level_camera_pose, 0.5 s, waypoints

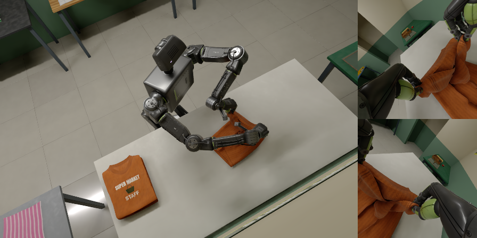R 316 1260 514, 5 100 5, 71 -7 70, 0, tips 16 39 124, 21 52 126, 4 55 125, -12 48 122, -28 49 109. L 182 1260 667, 8 100 4, -91 9 -41, 0, tips 15 -39 125, 21 -54 127, 4 -54 125, -13 -48 122, -28 -49 110. Base. Camera 1479, -10 89 45, 99 12 0
R579815378505600505571493570000t500500500i500500500m500500500r500500500l500500500 L546815417508600504409509459000t500500500i500500500m500500500r500500500l500500500 B500500500

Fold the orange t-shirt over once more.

R582804381501600500571499571000t504531485i498481491m500493497r499500500 L549804420502600501409503458000t504468484i498521491m500508496r500500499
